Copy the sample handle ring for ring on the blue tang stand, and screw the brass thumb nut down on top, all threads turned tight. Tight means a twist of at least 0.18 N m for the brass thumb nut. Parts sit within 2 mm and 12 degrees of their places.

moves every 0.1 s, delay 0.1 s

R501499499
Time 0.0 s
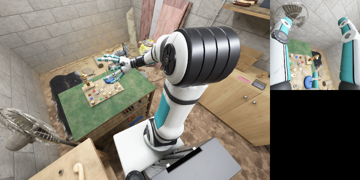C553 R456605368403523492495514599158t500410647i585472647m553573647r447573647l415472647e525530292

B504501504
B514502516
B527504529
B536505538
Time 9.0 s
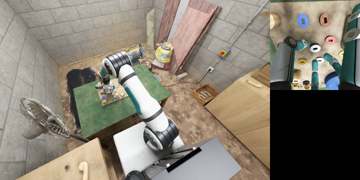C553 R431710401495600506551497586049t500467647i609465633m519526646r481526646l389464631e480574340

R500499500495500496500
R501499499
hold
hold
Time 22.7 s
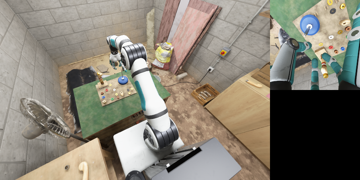C553 R454658435499600501412500452038t500473646i613463629m516522646r484522646l387464629e497568346

R470496472500519500500
R471501473499519500500
R472505475499518500500
R472509476500518501500
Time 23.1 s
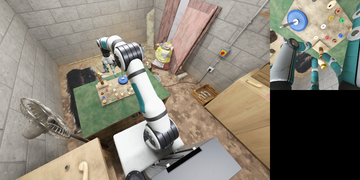C553 R440658424500600501402500479038t500473646i613463629m516522646r484522646l387464629e491564340

R474512477500519501500
R476515478500519500500
R477519479499518500500
R478521480499518501500
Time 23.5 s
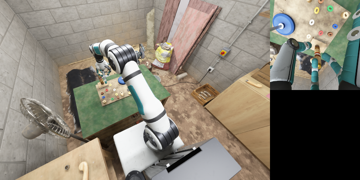C553 R428664414501600501400501508038t500473646i613463629m516522646r484522646l387464629e485564337

R480524481500519501500
R482527483500519501500
R483530484500518500500
R485534486500518500500
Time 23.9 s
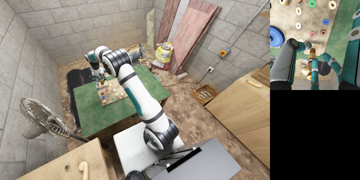C553 R419676407500600500407500536038t500473646i613463629m516522646r484522646l387464629e480568336

R487537488500519501500
R490539490500519501500
R492543492500518501500
R494545494500517501500
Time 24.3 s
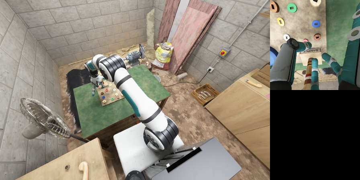C553 R413693402500600500421500561038t500473646i613463629m516522646r484522646l387464629e474577337

R498540496500512501500
R500531498500506501500
R501516499
R501504499
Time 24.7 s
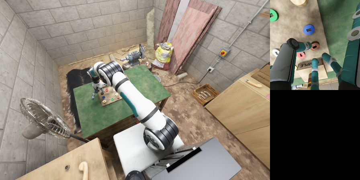C553 R411709400500600499431500572038t500473646i613463629m516522646r484522646l387464629e470587340

hold
hold
R501504499
R502509499
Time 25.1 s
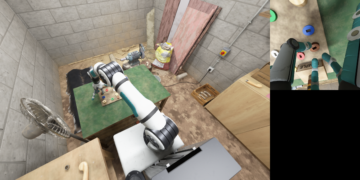C553 R411710400499600500431500572038t500473646i613463629m516522646r484522646l387464629e469588340

R502512499
R501511500
R501509499
R501505499t500501500m500499500r501499500
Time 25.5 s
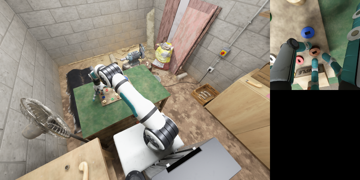C553 R411715400500600500431500572038t500473646i613463629m516522646r484522646l387464629e469591341

R501502499t500505500m498496500r503496500
Rt500508500m496493500r505494500
R502500500t500510500m494491500r506492500
Rt500502499m499498499r502498499l501500500
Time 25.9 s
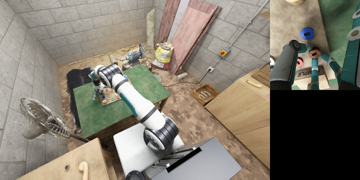C553 R411717400499600500431500572028t500479647i613463629m513518647r487518647l387464629e468593341

Rt500506497i498501502m497496497r504495497l504501503
R501499499t500510493i495502505m495494495r506492494l506502505
Rt500512493i493502506m494492495r506491494l506502505
Rt500511494i493502506r506491495l506502505
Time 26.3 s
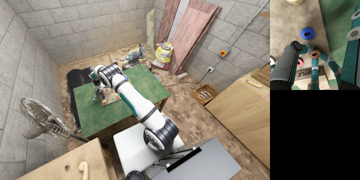C553 R411717400499600500431500572022t500481645i610465632m512516645r489516646l391465633e468593341

R501497500i494502505l506502505
R502488500i494502505l506502504
R502477500501499500500l506502504
R503463501500494500500i496501503r506490495l507502504
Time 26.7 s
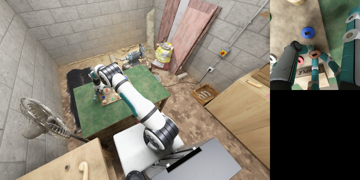C553 R411714400499600500431500572022t500482645i603467638m512516645r489516646l399467638e469591341

R505452502500489499500l507502504
R508448505500486500500m494493496l507502504
R511448507500484500500
R514451510500483500500l505501503
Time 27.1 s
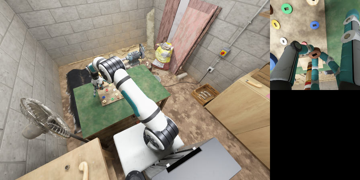C553 R414694402499600501419499559022t500482645i600468640m512515645r489516646l406470642e473579338

R516454513499482499500
R520458516499482499500
R523461518500482500500
R526466519500482500500
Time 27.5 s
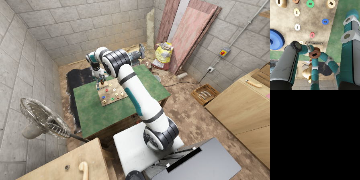C553 R421674408500600500406500535022t500482645i600468640m511516645r489516646l410470645e479569337

R528470522500482500500
R531474525500482500500
R533478526500482500500
R535483528500482499500
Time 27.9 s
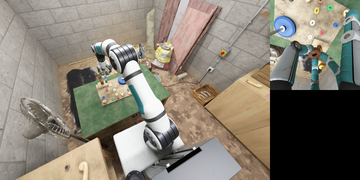C553 R433662418499600500400499507022t500482645i600468640m511516645r489516646l410470645e487565338

R537486530500482499500
R539491531500483500500
R540496532501484500500
R540502532501485500500
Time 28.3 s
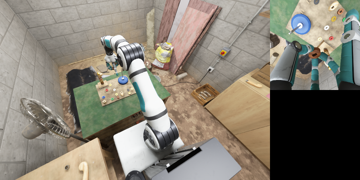C553 R449657432500600500402500480022t500482645i600468640m511516645r489516646l410470645e493566343

R537507530500487500500t500510495m495493496r506490493l501501500
R528511521500492500500
R517511512
R508506505
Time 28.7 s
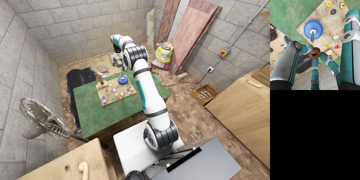C553 R463661443499600500406499465022t500481645i600468640m512515645r489515645l411471645e499572350

R503502501
hold
hold
R500506499500498499500
R500513499499496499500
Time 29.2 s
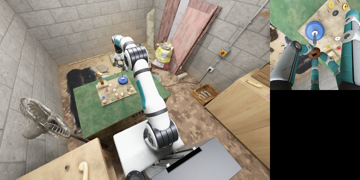C553 R464662444500600500406500465022t500481645i600468640m511515645r489515645l411471645e500574352

R500515500
R501513500500499500500
R502510499
R501509498
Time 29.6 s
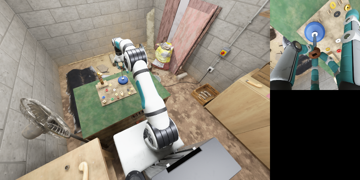C553 R464668444501600499408500462022t500481645i600468640m511515645r489515645l411471645e499577353

R501508499
R501509499
R501510500
R501512500r505490495
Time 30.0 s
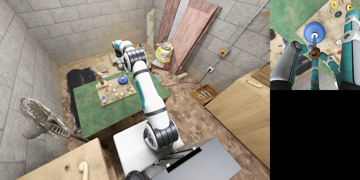C553 R464673444501600499408500462022t500481646i600468640m511515645r489515645l411471645e498579354

R501520499
R501528499t500508496m496495497r504493496
R501532499t500503499m499498499r502497499
R501532499t500499500m501500500r501500500
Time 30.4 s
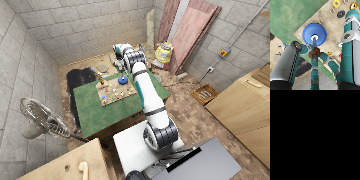C553 R464682444501600499408500462022t500481646i600468640m511515645r488515646l411471645e498583356

R501525499m501501500r500501500
R501516499t500499499
R501507499r499501499
Rt500497500i501500499m502503500r498503499l498499499
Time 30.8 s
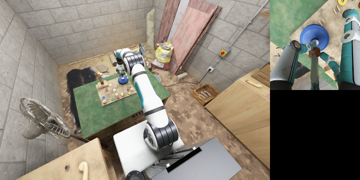C553 R464693444501600499408500462025t500479646i600468640m513516646r488517646l411471645e497589358

R501499500t500493500i505498496m503505500r496505500l491497495
Rt500494501i509497493m503505501l487496493
Ri509497493l483494490
Ri506498495m501502501r499502501l486495490
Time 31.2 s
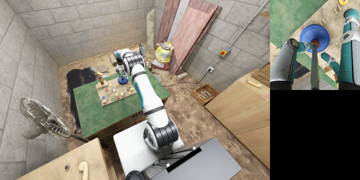C553 R464694444501600499408500462035t500474646i601467639m515520646r485521646l404469641e497589358

Rt500496502m503504502r498503502
Rt500482505i502499498m511516505r489515505l496499496
Rt500461505i504499496m523532505r476533505l498500498
Rt500450500i505498495m529540500r469542500l497499497
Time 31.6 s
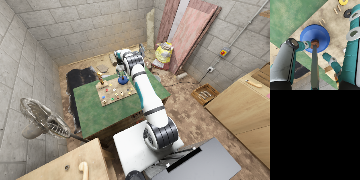C553 R464694444501600499408500462048t500467649i607465634m519526648r481526648l394465635e497589358

Rt500455495i505499496m527538495r474536496
Rr483523494
Rl495499496
hold
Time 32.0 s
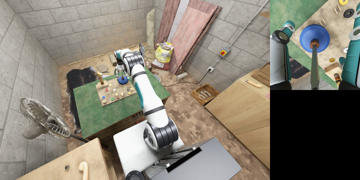C553 R464694444501600499408500462154t500413648i613463629m549569648r451568648l395466636e497589358

hold
R501495499t500502500m500499500r501500500l495498495
R501491499t500511500m498496500r503496500
R501487499t500513500m496493500r505494500
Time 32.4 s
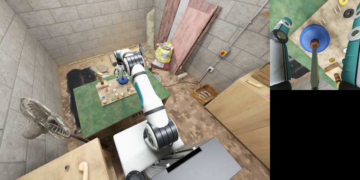C553 R464694444501600499408500462158t500410646i613464629m552572646r447572647l390465632e497589358

R501483499t500511500m494492500r506492500
R501479499t500507500m494491500r506492500
R501476499t500505500m493491500r506491500
R502475499t500505500m493491500r506491500
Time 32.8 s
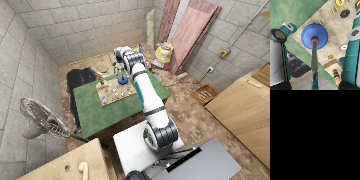C553 R464687444501600499408500462138t500424647i613464629m546563647r454564647l390464632e497585356

R502475499t500505500m493491500r506491500
R501475499t500505500m493491500r507491500
R500477498t500506500m493491500r507491500
R498485491499499500500t500507500m493491500r507491500
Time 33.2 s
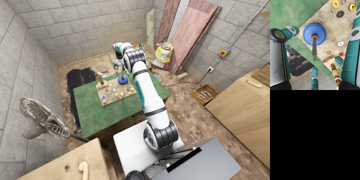C553 R464676444501600499408500462117t500431647i613464629m538552647r461553647l390464632e498580354

R497494484t500508500m493490500r507491500
R495501480500498500500t500508500m493490500r507490500
R495507479t500508500m493490499r507490500
R495511479500497500500t500508499m493490494r507490495
